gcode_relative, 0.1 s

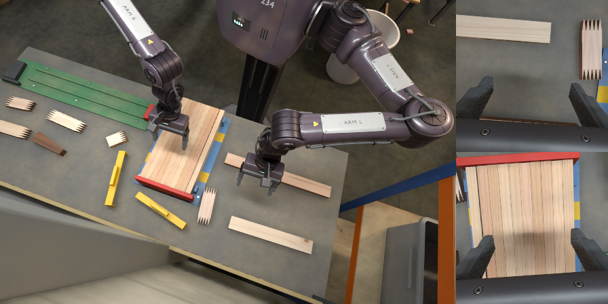R 491 -54 164, 29 7 -96, 27 -96 1, 92. L 464 261 166, 33 8 -94, 27 -96 1, 92. Base. Camera 705 258 933, -35 -16 -92, -55 84 6

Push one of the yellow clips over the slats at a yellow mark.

T1 G91 G1 X0.1 Y-1.8 Z-0.2 A0.1 B0.0 C0.0 S91.9
T2 G91 G1 X0.1 Y-1.8 Z0.4 A0.1 B0.0 C0.0 S91.7
M100 (base) 3.3 -22.4 2.1
